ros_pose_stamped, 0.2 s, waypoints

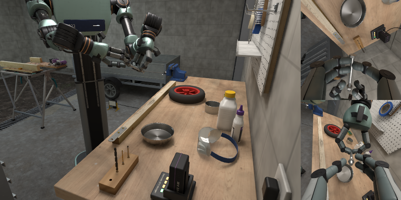R 642 90 1225, -9 88 -47, 79 36 51, 19, tips 0 -19 145, 12 18 147, -12 18 147. L 637 152 1186, 40 -43 -81, 91 28 30, 0, tips 0 11 129, 12 -6 130, -12 -7 130. Camera 1409 -112 1390, -86 35 -38, 38 93 0
right_pose: {position: {x: 0.6424, y: 0.0901, z: 1.2252}, orientation: {x: -0.356, y: -0.781, z: -0.442, w: 0.260}}
right_gripper: {position: 0.0195}
right_thumb: {thumb_x: 0.0000, thumb_y: -0.0189, thumb_z: 0.1454}
right_index: {index_x: 0.0115, index_y: 0.0177, index_z: 0.1467}
right_middle: {middle_x: -0.0115, middle_y: 0.0176, middle_z: 0.1466}
left_pose: {position: {x: 0.6372, y: 0.1520, z: 1.1860}, orientation: {x: 0.600, y: 0.739, z: -0.044, w: 0.303}}
left_gripper: {position: 0.0001}
left_thumb: {thumb_x: 0.0000, thumb_y: 0.0108, thumb_z: 0.1286}
left_index: {index_x: 0.0115, index_y: -0.0061, index_z: 0.1297}
left_middle: {middle_x: -0.0115, middle_y: -0.0067, middle_z: 0.1300}

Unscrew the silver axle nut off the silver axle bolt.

right_pose: {position: {x: 0.6431, y: 0.0893, z: 1.2258}, orientation: {x: -0.536, y: -0.670, z: -0.367, w: 0.359}}
right_gripper: {position: 0.0200}
right_index: {index_x: 0.0115, index_y: 0.0187, index_z: 0.1466}
right_middle: {middle_x: -0.0115, middle_y: 0.0177, middle_z: 0.1465}
left_pose: {position: {x: 0.6372, y: 0.1522, z: 1.1860}, orientation: {x: 0.600, y: 0.739, z: -0.044, w: 0.303}}
left_gripper: {position: 0.0003}
left_thumb: {thumb_x: 0.0000, thumb_y: -0.0033, thumb_z: 0.1190}
left_index: {index_x: 0.0115, index_y: 0.0053, index_z: 0.1221}
left_middle: {middle_x: -0.0115, middle_y: 0.0061, middle_z: 0.1212}
